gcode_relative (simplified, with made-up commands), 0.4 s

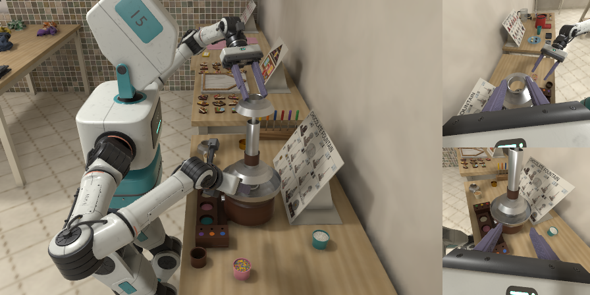R 389 -184 256, 39 66 -64, 86 -50 0, 77. L 459 1 468, 27 -71 -65, -93 -36 0, 53. Base. Camera 336 -1056 910, 1 86 -51, 100 -2 0

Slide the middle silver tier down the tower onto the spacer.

T2 G91 G1 X0.1 Y-0.3 Z-11.3 A0.0 B0.0 C0.0 S42.9
